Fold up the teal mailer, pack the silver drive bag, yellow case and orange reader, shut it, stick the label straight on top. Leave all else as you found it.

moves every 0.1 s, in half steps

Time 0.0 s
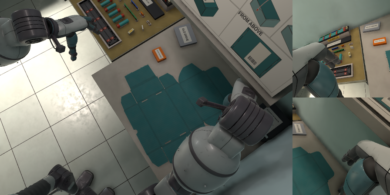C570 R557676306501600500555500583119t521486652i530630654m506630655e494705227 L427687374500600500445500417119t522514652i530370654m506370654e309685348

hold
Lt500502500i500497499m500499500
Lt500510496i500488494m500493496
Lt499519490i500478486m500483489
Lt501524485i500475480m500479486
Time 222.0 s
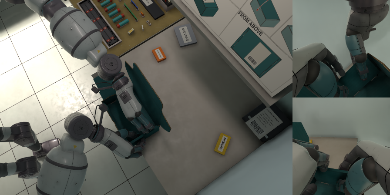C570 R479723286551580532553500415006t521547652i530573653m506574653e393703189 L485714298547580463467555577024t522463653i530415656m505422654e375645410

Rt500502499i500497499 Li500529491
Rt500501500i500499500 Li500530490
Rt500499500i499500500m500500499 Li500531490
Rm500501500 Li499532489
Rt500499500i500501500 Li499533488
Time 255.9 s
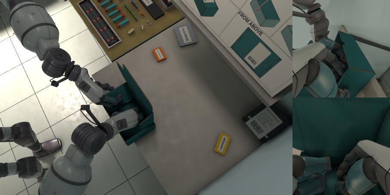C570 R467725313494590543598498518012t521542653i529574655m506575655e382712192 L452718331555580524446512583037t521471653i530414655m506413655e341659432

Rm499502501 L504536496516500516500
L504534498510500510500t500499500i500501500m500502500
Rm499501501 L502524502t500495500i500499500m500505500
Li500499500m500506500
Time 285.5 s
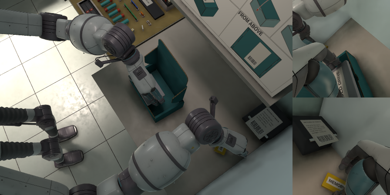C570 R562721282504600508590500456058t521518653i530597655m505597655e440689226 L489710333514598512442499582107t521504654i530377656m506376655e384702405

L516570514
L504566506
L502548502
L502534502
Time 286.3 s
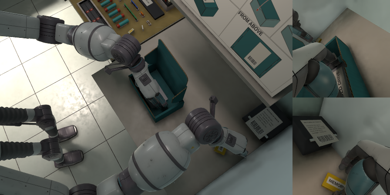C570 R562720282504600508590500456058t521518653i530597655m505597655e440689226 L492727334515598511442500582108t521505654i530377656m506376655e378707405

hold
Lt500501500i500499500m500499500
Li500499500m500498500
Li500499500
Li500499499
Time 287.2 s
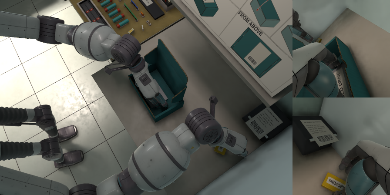C570 R562720282504600508590500456058t521518653i530597655m505597655e440689226 L492727334515598510442500582112t521508653i529377656m506374655e378707405

L502502502i500495498
Li500498499
hold
Li500498499
hold
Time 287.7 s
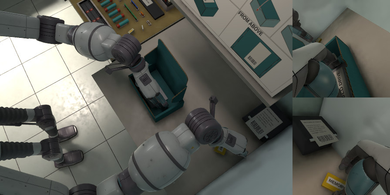C570 R562720282504600508590500456058t521518653i530597655m505597655e440689226 L492727334515598510442500582112t521508654i529377655m506374655e378707405

L500496502
L500476502i501496498
L500454500i501495498
L502436498t500501500m500499500
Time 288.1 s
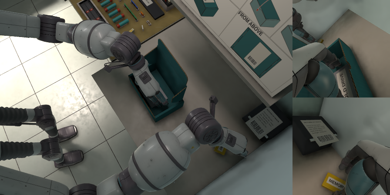C570 R562720282504600508590500456058t521518653i530597655m505597655e440689226 L492722335515598511442500582111t521507654i530378656m506374655e380706405

L498428498t500499500i500495499m500501500
L474428494498506502500t500496500i500499499m500505500
L448434496498510506500t500492500i500503499m500508500
L438458536498512506500t500491500i500508500m500510500
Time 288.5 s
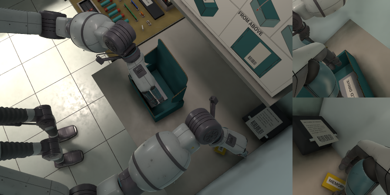C570 R562721282504600508590500456058t521518653i530597655m505597655e440689226 L486707334514599509445500584105t521503654i530378655m506378655e383702408

L436482578496512506500t500491500i500510500m500511500
L436500602496510508500t500498500i500510500m500505500
L438500606496510506500t500498500i500503500m500505500
L440502606498510506500t500498500i500502500m500503500
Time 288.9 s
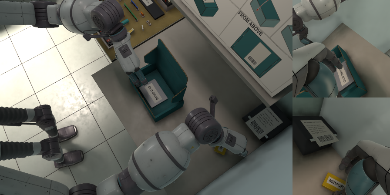C570 R562720282504600508590500456058t521518653i530597655m505597655e440689226 L474705350512599506452500588088t522497654i530389655m506387655e370701423

L444502606498508506500i500501500
L466506608498508506500e446486552
L498512608498506506500i500501500m500502500
L546516592t500502500i500499500m500501500
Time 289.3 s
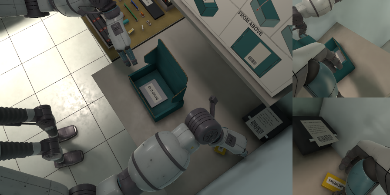C570 R561720282504600508590500456058t521518653i530597655m505597655e440689226 L465705375509600504458501591084t522495654i530390655m506390655e359698435

L582520574t500501500
L600522562t500495500i500503500m500502500
L602522554502500500500t500489500i500507500m500504499
L598528528t500487500i500508500m500504499
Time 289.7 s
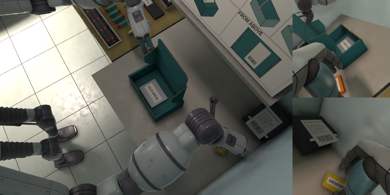C570 R562721282504600508590500456058t521518653i530597655m505597655e440689226 L485710390507600503459500591078t522491654i530392655m506392654e370692433

L586538498t500503499i500498499m500498500
L562548472
L538548458i500495500
L516530470
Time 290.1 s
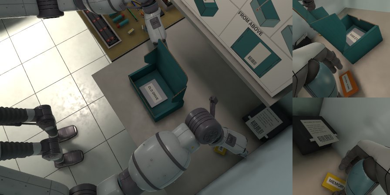C570 R562721282504600508590500456058t521518653i530597655m505597655e440689226 L499719386507600503458500591081t521493653i530391654m506391654e381692425

L504510488
hold
hold
R500522500500502500500
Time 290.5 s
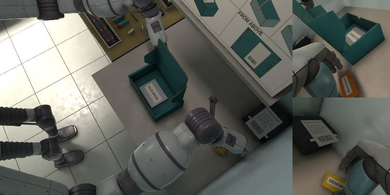C570 R562720282504600508590500456058t521518653i530597655m505597655e440689226 L499720384508600504458500591083t521494653i530390655m506391654e381692424

R498540498500506500500t500504500i500498500m500498500
R498538498t500502500i500499500m500499500
R500522500t500506500i500497500m500499500
R500510502t500501500i500498500m500499500
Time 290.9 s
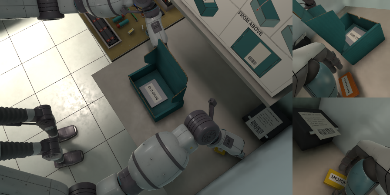C570 R562727282504600508589500454054t521521653i530596655m505596654e439691228 L499720384508600504458500591083t521494653i530390655m506391654e381692424

Rt500501500
Rt500506499i500496499m500497500
Rt501509499i500494499m501496500
Rt501512498i500492499m501494499
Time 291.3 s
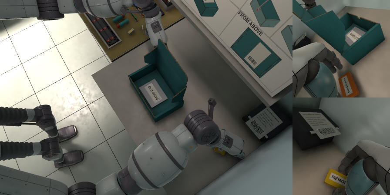C570 R562727282504600507589499454046t522527653i529591654m506595654e439692228 L499720384508600504458500591083t521494653i530390655m506391654e381692424

Rt501511498i500492499m500494499
Rt500510498i500493499m500494499
R500500500i500493499
R500486500i500492499m500496500
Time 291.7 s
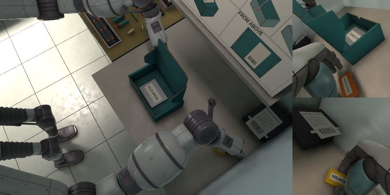C570 R561727282504600507589500454037t522532652i530588654m506590654e439692228 L499720384508600504458500591083t521494653i530390655m506391654e381692424

R500468500t501510498
R500458500t501508499m500497500
R500462500t500505500i500496500m500496500
R500476500t500504500i500497500m500496500
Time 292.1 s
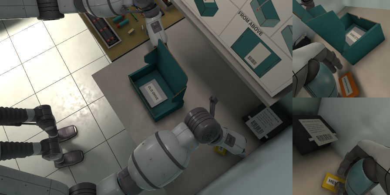C570 R561721282504600508589500454022t523541651i530580653m506586654e440690227 L499720384508600504458500591083t521494653i530390655m506391654e381692424

Rt499493503i500503502m500500501
Rt499495503i500501502m500498501
Rt499498502i500499501m500495501
Rt500504500i500495500m500495500
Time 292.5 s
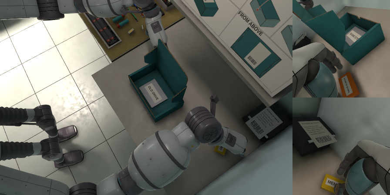C570 R561719282504600507589500454023t522537654i529580655m506582655e440689227 L499720384508600504458500591083t521494653i530390655m506391654e381692424

Ri500494500m500495500
Rt500501500i500499500m500499500
Rt500506499i500497499m500498500
Rt500496500i500503500m500501500
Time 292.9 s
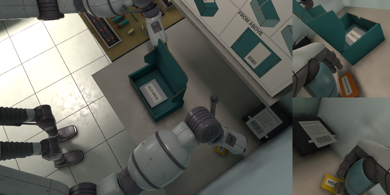C570 R561719282504600507589500454015t522541653i529576654m506578655e440689227 L499720384508600504458500591083t521494653i530390655m506391654e381692424

R500504500500498500500t500492500i500507500m500505500
R500506500t500487501i500511501m500508500
R500508498500496500500t500488500i500511500m500510500
R500508500t500488500i500511500m500511500
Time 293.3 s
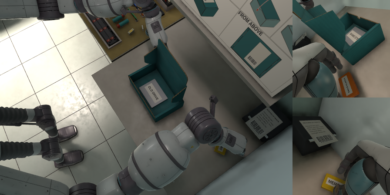C570 R561720282504600508590500455034t522531653i530586655m506585655e440690227 L499720384508600504458500591083t521494653i530390655m506391654e381692424

R500508500500496500500t500488500i500511500m500511500
R500506500m500508500
R500506498500496500500
R500510498m500502500
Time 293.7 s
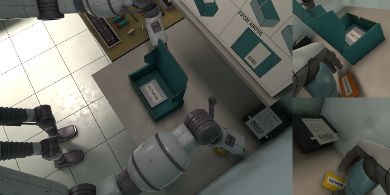C570 R561722282504600508591500458056t522520653i530596655m506596655e439690226 L499720384508600504458500591083t521494653i530390655m506391654e381692424

R500518500
R500526500t500505500i500497500m500497500
R500526500t500503500i500498500m500499500
R500522500t500507499i500496499m500498499
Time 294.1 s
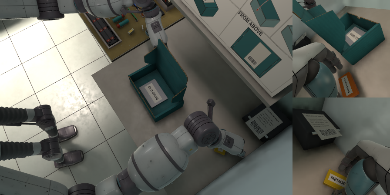C570 R561726282504600508591500458052t522522653i530594655m506595655e438692227 L499720384508600504458500591083t521494653i530390655m506391654e381692424

Rt500501500i500497500m500498500
Rt500502500m500499500
Rt500506499i500495499m500497500
R500504500500500502500t500511498i500493498m500495499
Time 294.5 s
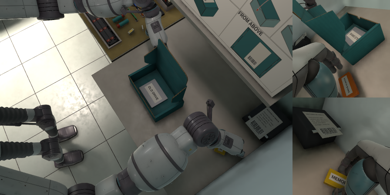C570 R561727282504600507591499458047t522525653i529591655m506594654e438692227 L499720384508600504458500591083t521494653i530390655m506391654e381692424

Rt501513497i500492498m500494499
Rt501510498i500493499
Rt501509499i500493499m500497500
Ri500492499m500497500
Rt501509499m500496500
Rt501510498i500491499
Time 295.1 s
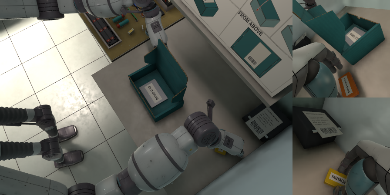C570 R561727282503600507591500458037t522531652i530587654m506590654e438692227 L499720384508600504458500591083t521494653i530390655m506391654e381692424

Rt501511498m500496500
R500492500
R500474500
R500460500
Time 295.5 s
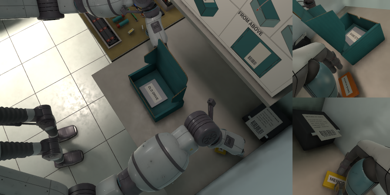C570 R561724282503600508591500458023t523540651i530580653m506586654e439691227 L499720384508600504458500591083t521494653i530390655m506391654e381692424

R500458500i500496499m500496499
R500470500t500503500i500497500m500496499
Rt499492503i500504502m500500501
Rt499495502i500502502m500498501
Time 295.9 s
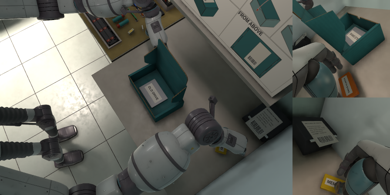C570 R561719282503600508591500458022t522539652i530579654m506584654e440690227 L499720384508600504458500591083t521494653i530390655m506391654e381692424

Rt499498502i500500501m500495501
Rt499503500i500496500m500491500
Rt500504500i500496500m500495500
Rt500503500i500496500m500495500
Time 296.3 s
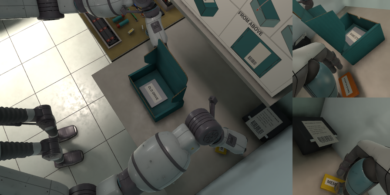C570 R561719282503600507591500458016t522540653i530576654m506576654e440690227 L499720384508600504458500591083t521494653i530390655m506391654e381692424

Rt500504499i500498499m500500499
Rt500499500i500499500m500499500
R500502500498498500500t500495500i500505500m500505500
R500506500496496500500t500490501i500509501m500508501
